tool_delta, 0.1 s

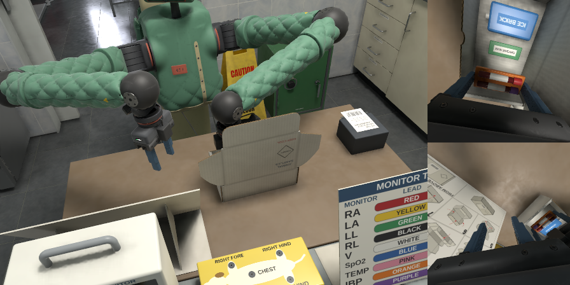R -187 619 643, 8 100 -6, 44 2 90, 55. L -8 745 737, 1 100 0, 23 0 -97, 99. Base. Camera 832, -6 67 74, 100 8 0

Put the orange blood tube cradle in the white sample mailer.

R499500501 L501499539501499500489 B500500500
